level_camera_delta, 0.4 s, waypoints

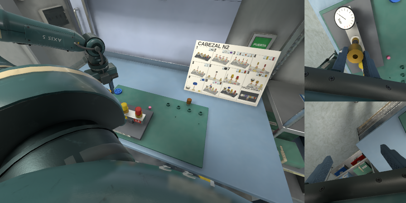R 386 228 -14, 0 100 0, -68 0 73, 110. L -197 382 426, -1 100 0, 81 1 59, 33. Base. Head 47 46. Camera 558, 0 72 70, 100 0 0

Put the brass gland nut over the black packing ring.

R500500500 L501512500500499500488 B500500500
